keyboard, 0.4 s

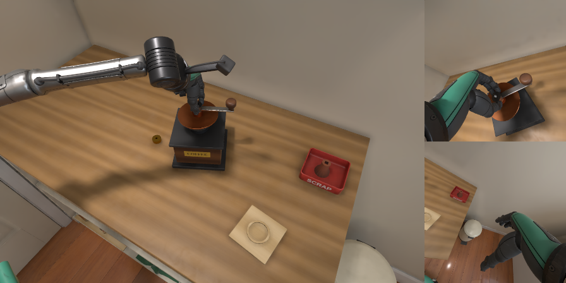R 243 299 0, 0 100 0, 70 0 71, 96, tips 15 -12 123, 21 106 124, 4 106 125, -13 107 122, -28 104 102. L -51 429 465, 9 100 1, -5 2 -100, 18, tips 14 -30 124, 24 -63 125, 6 -64 125, -10 -43 56, -22 -41 51. Base. Camera 1429, -2 78 63, 100 3 0

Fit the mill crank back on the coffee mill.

L> r2 z6 thumb -1 11 3 index 1 -7 2 middle 0 -7 2
